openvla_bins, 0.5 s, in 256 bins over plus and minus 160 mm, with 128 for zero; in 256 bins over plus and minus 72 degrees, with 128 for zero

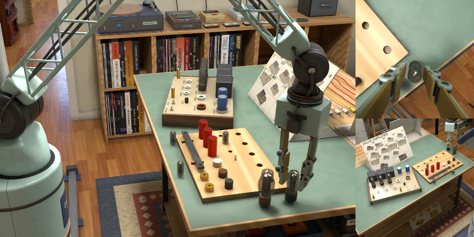R 322 166 1288, -1 89 45, 81 27 -52, 43. Camera 809, 0 -89 -45

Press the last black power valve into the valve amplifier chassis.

128 129 129 128 128 128 0
